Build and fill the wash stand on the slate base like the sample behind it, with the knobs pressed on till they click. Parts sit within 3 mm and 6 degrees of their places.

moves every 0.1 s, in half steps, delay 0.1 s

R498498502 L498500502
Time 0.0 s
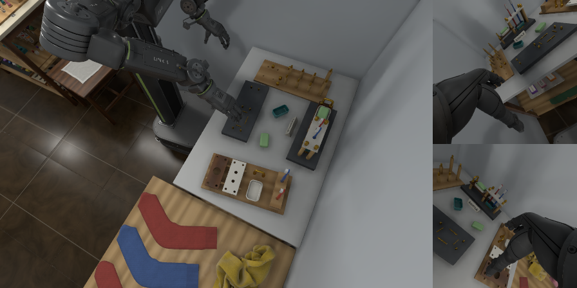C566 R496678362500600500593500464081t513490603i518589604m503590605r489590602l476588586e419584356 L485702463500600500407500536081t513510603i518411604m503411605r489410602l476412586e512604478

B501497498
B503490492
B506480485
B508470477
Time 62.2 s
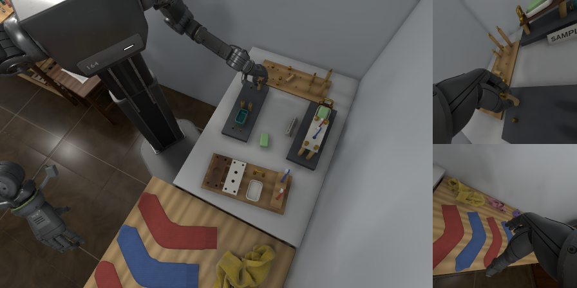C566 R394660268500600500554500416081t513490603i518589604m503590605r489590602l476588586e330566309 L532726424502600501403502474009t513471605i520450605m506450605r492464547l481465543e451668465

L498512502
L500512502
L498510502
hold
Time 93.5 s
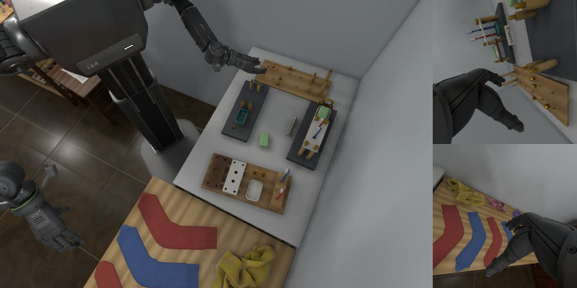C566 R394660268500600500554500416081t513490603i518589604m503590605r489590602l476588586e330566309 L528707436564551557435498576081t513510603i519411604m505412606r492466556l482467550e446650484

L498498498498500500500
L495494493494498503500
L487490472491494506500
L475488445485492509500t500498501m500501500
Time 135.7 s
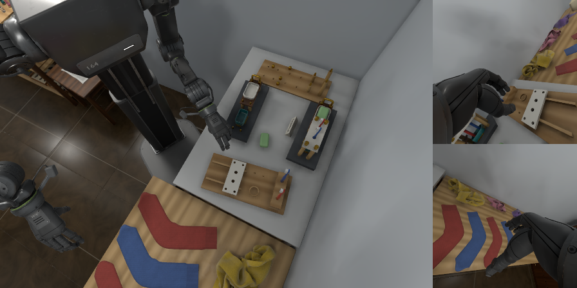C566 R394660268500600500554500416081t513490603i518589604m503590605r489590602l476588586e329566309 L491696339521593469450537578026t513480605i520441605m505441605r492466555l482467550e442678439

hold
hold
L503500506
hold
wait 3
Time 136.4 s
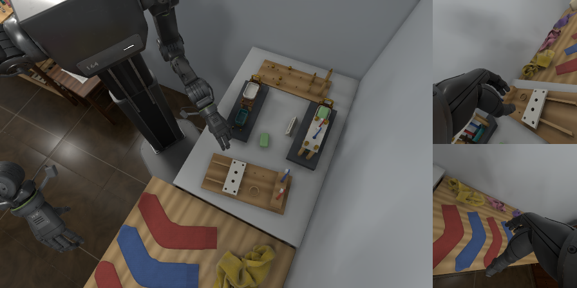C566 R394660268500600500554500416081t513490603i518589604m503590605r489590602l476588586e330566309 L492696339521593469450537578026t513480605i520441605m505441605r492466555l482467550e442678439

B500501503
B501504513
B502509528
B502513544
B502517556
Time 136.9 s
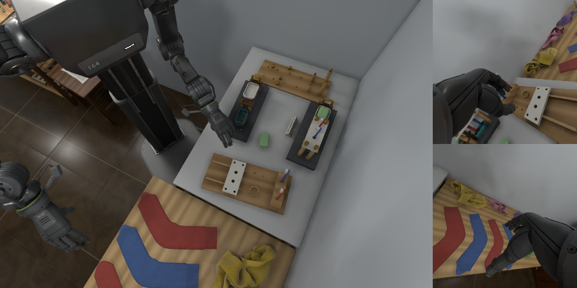C566 R400660268501600500557500418081t513490603i518589604m503590605r489590602l476588586e335566307 L495696343522593470447538576026t513480605i520441605m505441605r492466555l482467550e442678441

B503520566
L499498504 B504522572
B503523576
B503523576
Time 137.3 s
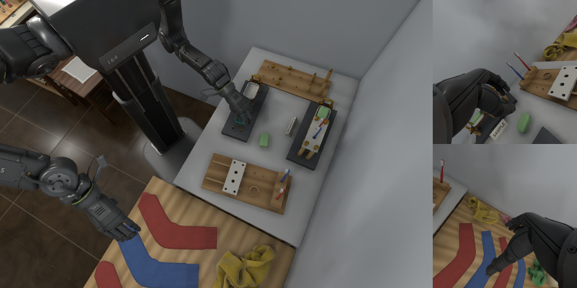C566 R434660275500600500571500430081t513490603i518589604m503590605r489590602l476588586e362566301 L514696366527593474434537565026t513480605i520441605m505441605r492466555l482467550e443678452

B503522572
B503520565
B503517556
B502513544
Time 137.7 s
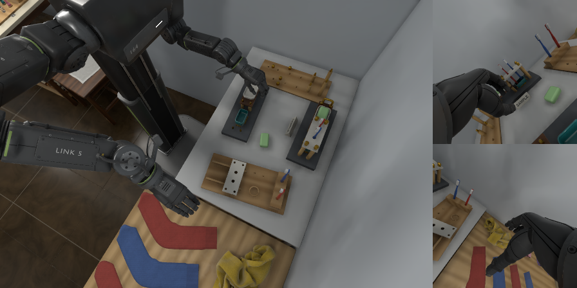C566 R470660289500600500584500446081t513490603i518589604m503590605r489590602l476588586e393566300 L528696395532593480422537550026t513480605i520441605m505441605r492466555l482467550e441678465

L498498500 B501509530
B501504514
hold
hold
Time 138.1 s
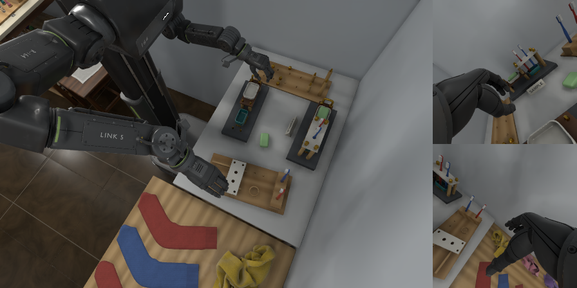C566 R485660299500600500589500454081t513490603i518589604m503590605r489590602l476588586e408566301 L533696409533593483418537543026t513480605i520441605m505441605r492466555l482467550e440678470

hold
hold
hold
L509498507500500502500
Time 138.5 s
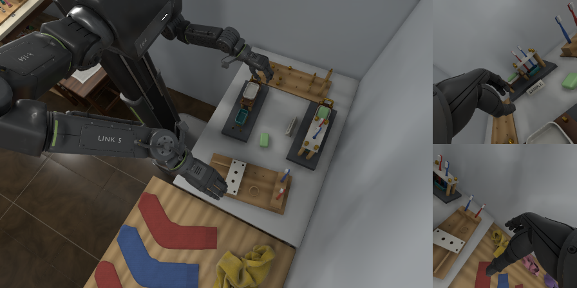C566 R484660298500600500589500454081t513490603i518589604m503590605r489590602l476588586e408566301 L533696408533593483418537543026t513480605i520441605m505441605r492466555l482467550e440678470

L521498507501498504500e538506508
L548500506503498508500e579508521
L577504510504496510500e617506535
L606508515506496513500e643500531
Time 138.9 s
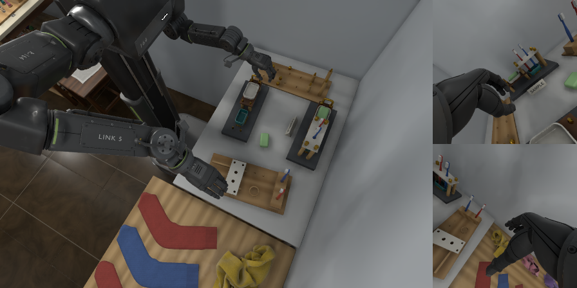C566 R484660298500600500589500454081t513490603i518589604m503590605r489590602l476588586e408566301 L536696409532594484417535543026t513480605i520441605m505441605r492466555l482467550e445679471

L627514519507494517500e648492510
L637516522509494519500
L639516519508494521500
L639516519510492521500
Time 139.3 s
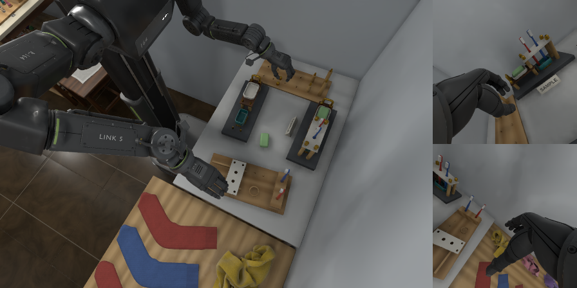C566 R484660298500600500589500454081t513490603i518589604m503590605r489590602l476588586e408566301 L555699411523597489413526542026t513480605i520441605m505441605r492466555l482467550e469678474

L639518517508492521500
L639520517510492521500
L637522518507494519500
L627520517507494517500
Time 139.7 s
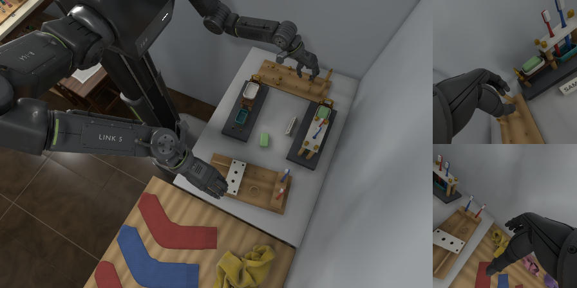C566 R484660298500600500589500454081t513490603i518589604m503590605r489590602l476588586e407566301 L579703414511599495409512539026t513480605i520441605m505441605r492466555l482467550e491672467

L610520516506496513500
L579518511506496509500
L550518506503498506500
L525516502
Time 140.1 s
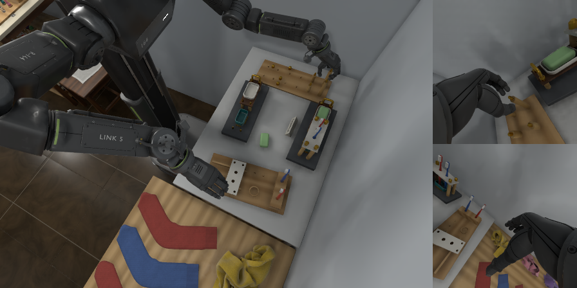C566 R484660298500600500589500454081t513490603i518589604m503590605r489590602l476588586e407566301 L598706417501600499407502536026t513480605i520441605m505441605r492466555l482467550e509660459

L508512501
L500508502502500500500
hold
hold
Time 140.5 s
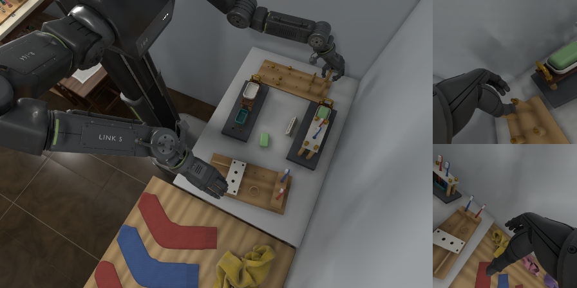C566 R484660298500600500589500454081t513490603i518589604m503590605r489590602l476588586e407566301 L602709417500600500407500536026t513480605i520441605m505441605r492466555l482467550e512656456

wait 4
L496498501
hold
hold
L498498500
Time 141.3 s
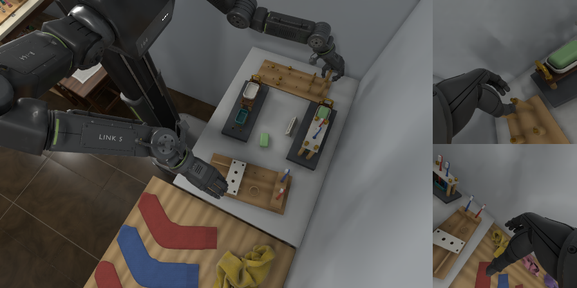C566 R484660298500600500589500454081t513490603i518589604m503590605r489590602l476588586e407566301 L602709417500600500407500536026t513480605i520441605m505441605r492466555l482467550e512656456

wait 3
L496504501
L496514501
L496530501
L496542501
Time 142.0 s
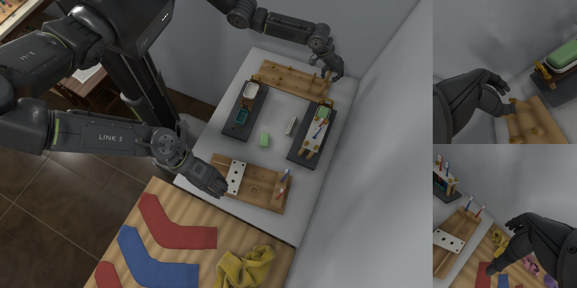C566 R484660298500600500589500454081t513490603i518589604m503590605r489590602l476588586e407566301 L601711416500600500407500536026t513480605i520441605m505441605r492466555l482467550e512656455

L498540500
L498530502
L498516502
hold
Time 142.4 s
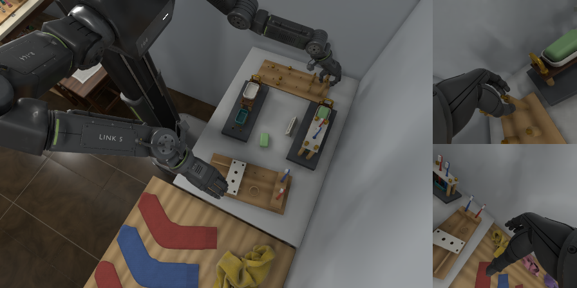C566 R484660298500600500589500454081t513490603i518589604m503590605r489590602l476588586e407566301 L601717416500600500407500536026t513480605i520441605m505441605r492466555l482467550e513655453

hold
Lt500496500i500503500m500502500l501501501
Lt500494500i500505500m500504500
Lt500494500i500505500m500504500
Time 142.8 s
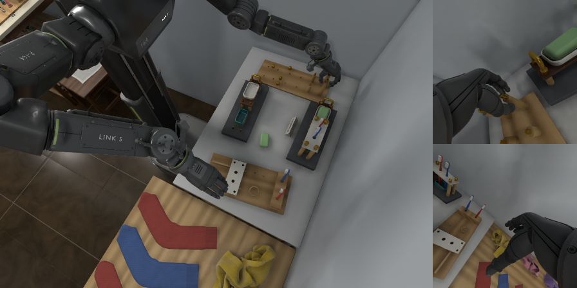C566 R484660298500600500589500454081t513490603i518589604m503590605r489590602l476588586e407566301 L601718416500600500407500536023t513478605i520443605m505443605r492466555l482467550e513655453

Lt500495500i500505500m500504500
Lt500495500i500505500m500504500
Lt500495500i500505500m500504500
Lt500499500i500505500m500505500
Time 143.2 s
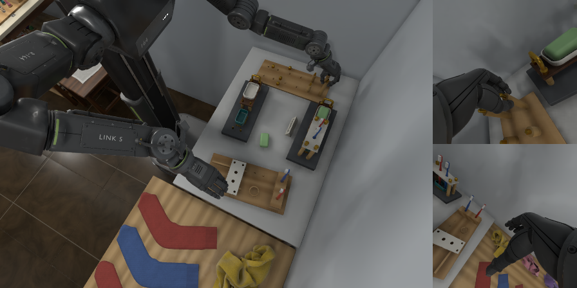C566 R484660298500600500589500454081t513490603i518589604m503590605r489590602l476588586e407566301 L601717416500600500407500536012t513472605i520449606m505447605r492466555l482468550e513655453

Lt500496498i500502499m500501499
Lt501490496i499502498m500502498r500500498l500500498
Lt501485495i499503498m500504498
Lt501487496i499505498r500500497l501500498
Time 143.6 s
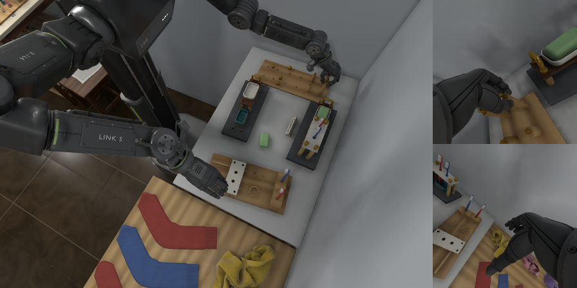C566 R484660298500600500589500454081t513490603i518589604m503590605r489590602l476588586e407566301 L601718416500600500407500536010t513471604i520450605m505448605r492466554l482468549e513655453

Lt501489497m499506498l501500498
Li499506498r500500498
Lr500500498l500500498
Lr500500498l500500498
